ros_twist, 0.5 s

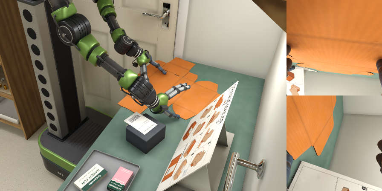R 678 -53 89, 48 83 -28, 2 31 95, 126, tips 0 -75 146, 12 74 147, -12 74 147. L 451 129 19, 72 -13 -68, 13 99 -6, 126, tips 0 76 145, 12 -74 147, -12 -74 147. Base. Camera 1040 -990 908, -40 67 -62, 85 52 2

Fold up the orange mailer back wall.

right_twist: {linear: {x: 0.003, y: 0.029, z: -0.005}, angular: {x: 0.00, y: 0.00, z: 0.00}}
right_gripper: {position: 0.126}
right_thumb: {thumb_x: 0.000, thumb_y: 0.000, thumb_z: 0.000}
right_index: {index_x: 0.000, index_y: 0.000, index_z: 0.000}
right_middle: {middle_x: 0.000, middle_y: 0.000, middle_z: 0.000}
left_twist: {linear: {x: 0.000, y: 0.000, z: 0.000}, angular: {x: 0.00, y: 0.00, z: 0.00}}
left_gripper: {position: 0.126}
left_thumb: {thumb_x: 0.000, thumb_y: -0.003, thumb_z: 0.002}
left_index: {index_x: 0.000, index_y: 0.000, index_z: 0.000}
left_middle: {middle_x: 0.000, middle_y: 0.000, middle_z: 0.000}
cmd_vel: {linear: {x: 0.000, y: 0.000}, angular: {z: 0.000}}
